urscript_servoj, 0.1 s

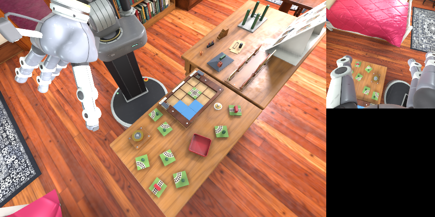R joints -8 -1 -9 108 -65 68 152, 567 -182 477, 32 -62 -72, -89 -47 1, 152, tips 0 -93 176, 30 120 161, 0 90 178, -30 120 161. Torso joints 756. Base. Camera 835 -41 753, -43 14 -89, 47 88 -9
servoj([-0.1396, -0.0251, -0.1630, 1.8851, -1.1335, 1.1952, 2.6509])
rq_move(0)
set_thumb([0.000, -0.093, 0.176])
set_index([0.030, 0.120, 0.161])
set_middle([0.000, 0.090, 0.178])
set_ring([-0.030, 0.120, 0.161])
set_torso([0.756])
set_base([0.000, 0.000, 0.0000])

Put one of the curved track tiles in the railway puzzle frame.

set_thumb([0.000, -0.092, 0.176])
set_index([0.030, 0.124, 0.157])
set_ring([-0.030, 0.124, 0.157])
set_base([0.000, 0.000, 0.0001])
